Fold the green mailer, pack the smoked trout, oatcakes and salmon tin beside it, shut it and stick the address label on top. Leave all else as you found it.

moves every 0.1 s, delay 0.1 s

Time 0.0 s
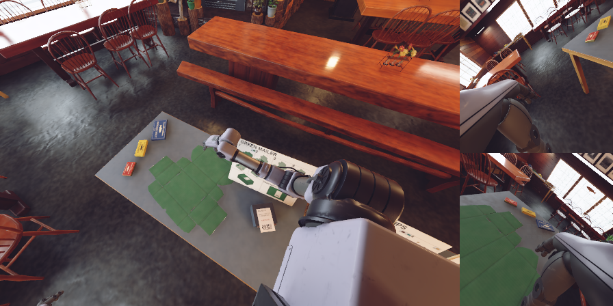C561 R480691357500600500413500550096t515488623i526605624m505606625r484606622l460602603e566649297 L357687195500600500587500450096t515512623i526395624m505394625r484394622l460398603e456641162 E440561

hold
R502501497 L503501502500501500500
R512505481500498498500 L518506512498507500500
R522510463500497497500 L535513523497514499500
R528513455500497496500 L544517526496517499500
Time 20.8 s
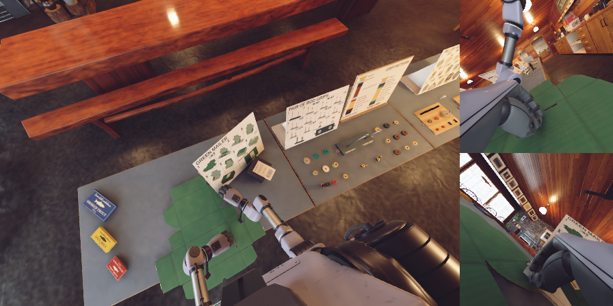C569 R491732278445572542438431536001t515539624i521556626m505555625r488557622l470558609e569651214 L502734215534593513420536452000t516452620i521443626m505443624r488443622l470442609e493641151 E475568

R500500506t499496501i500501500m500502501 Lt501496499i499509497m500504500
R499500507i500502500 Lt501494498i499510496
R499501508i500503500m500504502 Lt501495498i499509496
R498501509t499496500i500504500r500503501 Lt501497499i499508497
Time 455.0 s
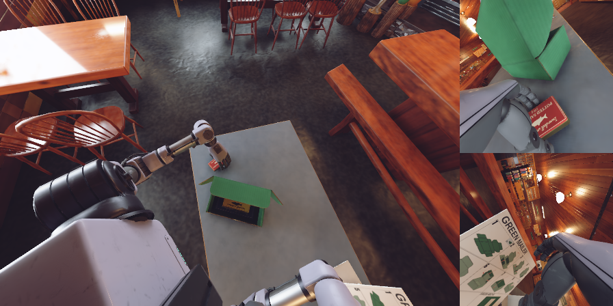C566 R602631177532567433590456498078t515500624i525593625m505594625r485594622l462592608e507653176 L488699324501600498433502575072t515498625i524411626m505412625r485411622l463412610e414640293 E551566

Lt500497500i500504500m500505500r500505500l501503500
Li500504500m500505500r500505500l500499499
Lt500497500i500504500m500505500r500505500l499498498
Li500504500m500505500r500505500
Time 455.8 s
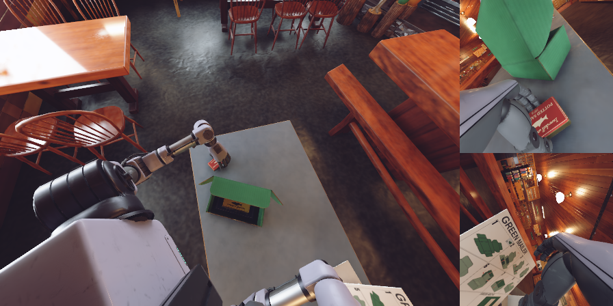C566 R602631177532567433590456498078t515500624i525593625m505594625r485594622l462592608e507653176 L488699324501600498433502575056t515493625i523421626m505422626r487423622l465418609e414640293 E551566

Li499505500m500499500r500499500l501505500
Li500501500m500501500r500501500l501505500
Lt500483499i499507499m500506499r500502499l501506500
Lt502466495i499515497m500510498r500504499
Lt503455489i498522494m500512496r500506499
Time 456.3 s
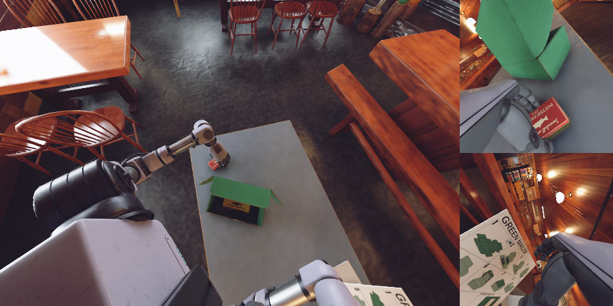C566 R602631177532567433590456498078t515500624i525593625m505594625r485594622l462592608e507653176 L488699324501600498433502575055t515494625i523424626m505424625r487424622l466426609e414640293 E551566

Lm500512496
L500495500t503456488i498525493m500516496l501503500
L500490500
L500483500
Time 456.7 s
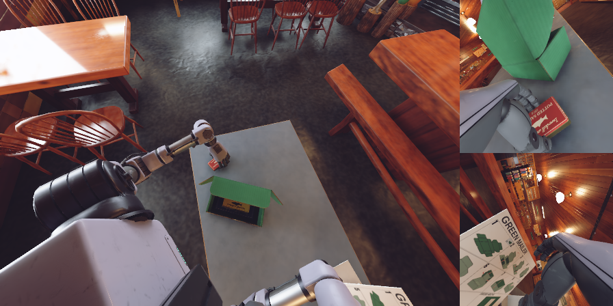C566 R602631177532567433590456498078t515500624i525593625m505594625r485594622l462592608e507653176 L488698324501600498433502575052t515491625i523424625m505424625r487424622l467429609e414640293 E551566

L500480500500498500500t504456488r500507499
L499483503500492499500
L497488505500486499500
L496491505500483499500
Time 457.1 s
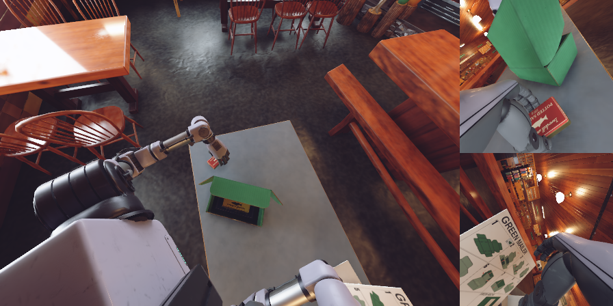C566 R602631177532567433590456498078t515500624i525593625m505594625r485594622l462592608e507653176 L487691325502600498427503569052t515491625i523424625m505424626r487424622l467431609e409635296 E551566

L497492504500482498500
L498492505500482498500
L498492505500482499500
L498492505500482499500
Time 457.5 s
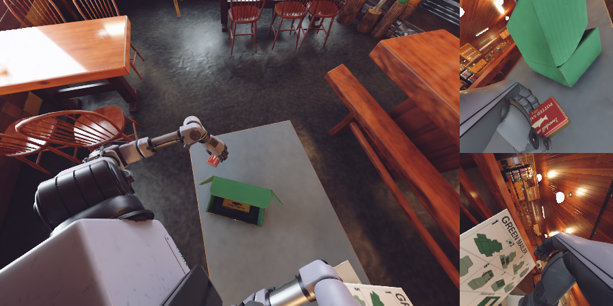C566 R602631177532567433590456498078t515500624i525593625m505594625r485594622l462592608e507653176 L486687327504600499412504546052t515491625i523424625m505424626r487424622l467431609e398627299 E551566

L497492505500482498500
L497492505500482498500
L497492505500482499500
L498491504501482499500
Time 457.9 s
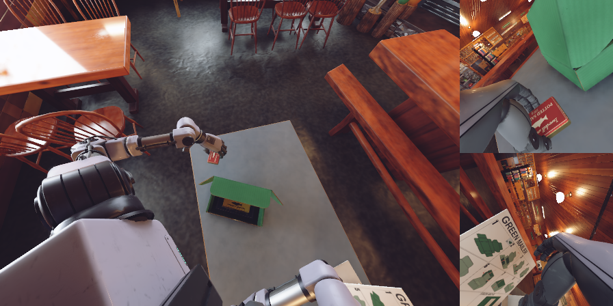C566 R602631177532567433590456498078t515500624i525593625m505594625r485594622l462592608e507653176 L485684330506600500402506521052t515491625i523424625m505424626r487424622l467431609e390618300 E551566

L498491504501482499500
L497492505500482499500
L497492505500482499500
L498492505500482498500
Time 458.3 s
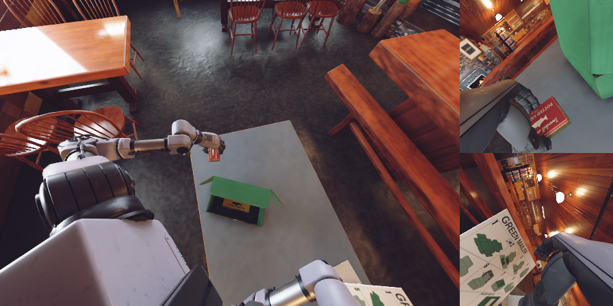C566 R602631177532567433590456498078t515500624i525593625m505594625r485594622l462592608e507653176 L484680332507600502401507493052t515491625i523424625m505424626r487424622l467431609e385613299 E551566

L498492504500482498500
L498492504500482499500
L498493504500483499500
L499495503501490499500
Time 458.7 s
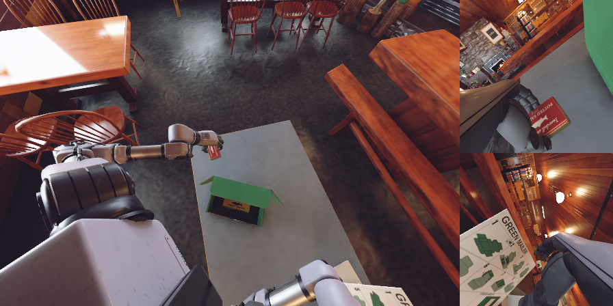C566 R602631177532567433590456498078t515500624i525593625m505594625r485594622l462592608e507653176 L483676334508600504406509466052t515491625i523424625m505424626r487424622l467431609e382614295 E551566

L499498501501497500500
hold
hold
B499500501
B491498511
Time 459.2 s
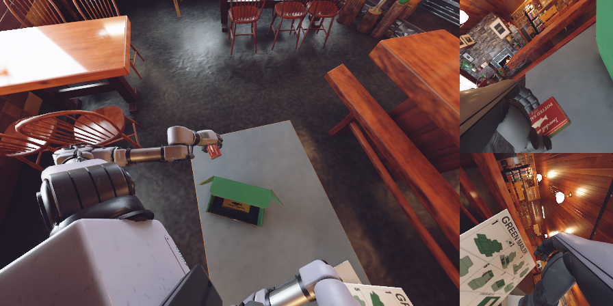C566 R602631177532567433590456498078t515500624i525593625m505594625r485594622l462592608e507653176 L483676334508599506409510461052t515491625i523424625m505424626r487424622l467431609e382615293 E551566

B477493528
Lt505456488 B462489545
B454486554
B452485556
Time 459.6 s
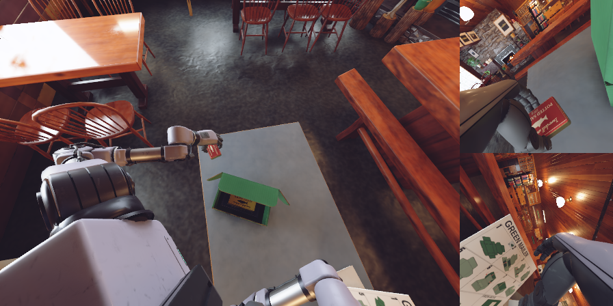C566 R602631177532567433590456498078t515500624i525593625m505594625r485594622l462592608e506653176 L483675335508599506408510461052t515491625i523424625m505424626r487424622l467431609e382615293 E551566

B459488549
B472492534
B487496516
B497496503
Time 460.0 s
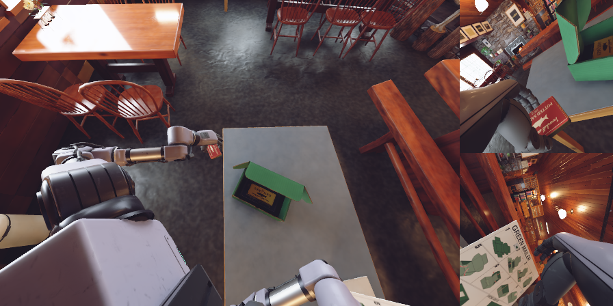C566 R601631177532567433590456498078t515500624i525593625m505594625r485594622l462592608e507652176 L483676334508600505408510461051t516491625i523424625m505424626r487425622l467431609e382615293 E551566

B496490499
B490481500
B484472502
B480465503
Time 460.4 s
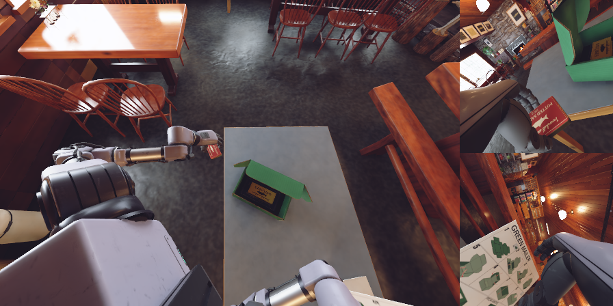C566 R602631177532567433590455498078t515500624i525593625m505594625r485594622l462592608e507653175 L483675335508599506408510461051t516491625i523424625m505424626r487425622l467431609e382615292 E551566

B476458504
B472452504
B470448504
B468445505
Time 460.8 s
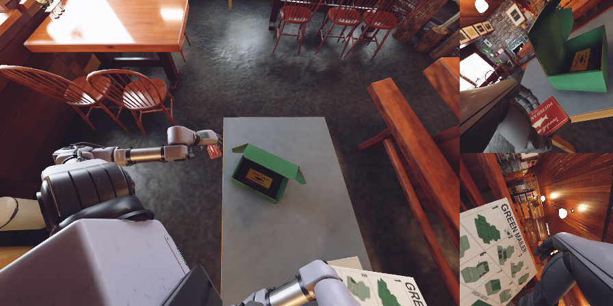C566 R602631177532567433590456498078t515500624i525593625m505594625r485594622l462592608e507653176 L483675334508599506408510461051t516491625i523424625m505424626r487425622l467431609e382615293 E551566

B467443505
Lt502456488 B466440505
B466440505
L501500499 B467443505
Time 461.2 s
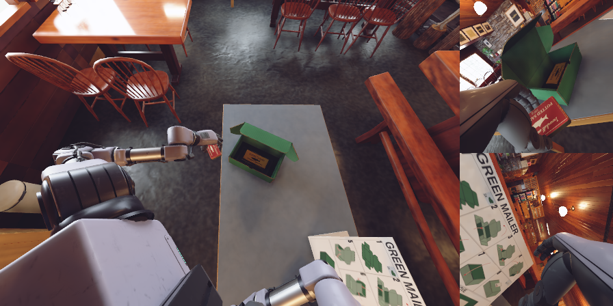C566 R602631177532567433590456498078t515500624i525593625m505594625r485594622l462592608e507653176 L483675334508599506408510461051t516491625i523424625m505424626r487425622l467431609e382615293 E551566

B468445504
B471449504
B474455504
B478461503
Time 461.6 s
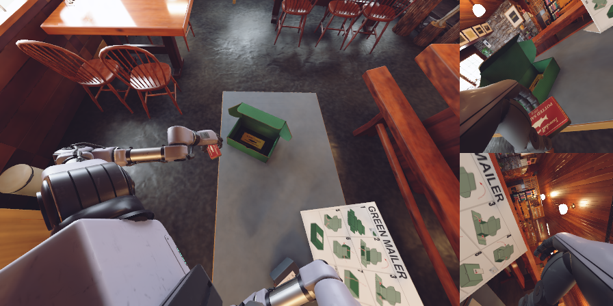C566 R602631177532567433590456498078t515500624i525593625m505594625r485594622l462592608e507653176 L483676334508600505408510461051t515491625i523424625m505424626r487424622l467431609e382615293 E551566

B481467503
B485475502
B490482501
B495491501
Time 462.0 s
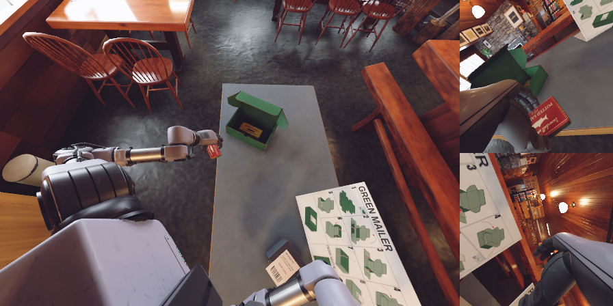C566 R602631177532567433590455498078t515500624i525593625m505594625r485594622l462592608e506653176 L483676334508599505409510461051t515491625i523424625m505424626r487424622l467431609e382615293 E551566

hold
hold
hold
hold
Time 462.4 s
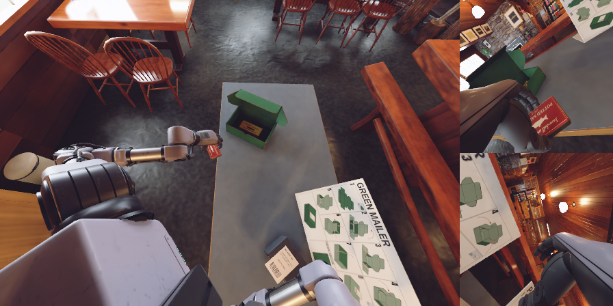C566 R602631177532567433590456498078t515500624i525593625m505594625r485594622l462592608e507653176 L483676334508599506408510461051t515491625i523424625m505424626r487424622l467431609e382615292 E551566

hold
hold
hold
L516498513500494499500
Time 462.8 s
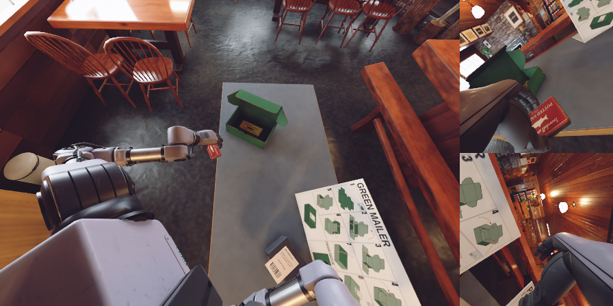C566 R602631177532567433590456498078t515500624i525593625m505594625r485594622l462592608e507653176 L483676334508599506408510461051t515491625i523424625m505424626r487424622l467431609e382615293 E551566

L533496525500488497500
L543494528501487497500
L541493529502487497500
L538492530502487497500
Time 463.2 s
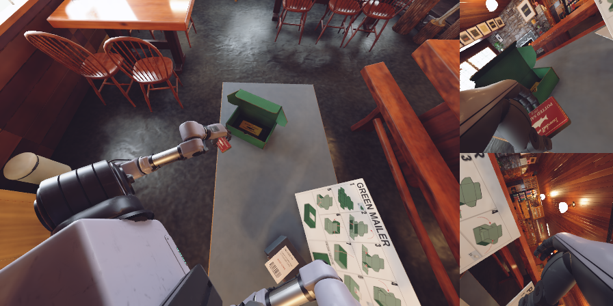C566 R602631177532567433589455498078t515500624i525593625m505594625r485594622l462592608e506653176 L495674343511599507415513449052t515491625i523424625m505424626r487424622l467431609e399635285 E551566

L538492530503487497500
L539494530504486497500
L539496531504486497500
L538499532505485496500
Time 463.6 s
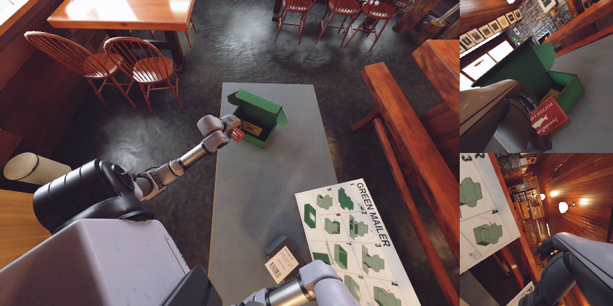C566 R602631177532567433589455498078t515500624i525593625m505594625r485594622l462592608e506653176 L511671356514598513428519434052t515491625i523424625m505424626r487424622l467431609e428648282 E551566

L537503531506485496500
L534509527506486497500
L531513524504488498500
L521518518497493502500
